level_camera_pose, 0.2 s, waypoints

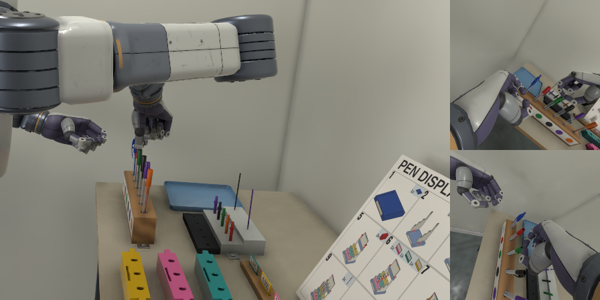R -142 322 1242, -1 100 1, 16 -1 99, 0, tips 17 39 106, 20 52 108, 7 44 67, -10 42 61, -21 41 55. L -254 343 1323, 77 34 -54, -57 0 -82, 3, tips 17 -34 106, 18 -60 108, 7 -44 74, -10 -40 66, -21 -39 60. Camera 1245, 3 23 97, 99 -13 0
R465580561499600501516499599000t500500500i500500500m500500500r500500500l500500500 L437586581577534446443500418003t500500500i500500500m500500500r500500500l500500500

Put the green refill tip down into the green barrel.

R465581561t500502499i500497498 L437586581577534446443500418004i500499500l501500499
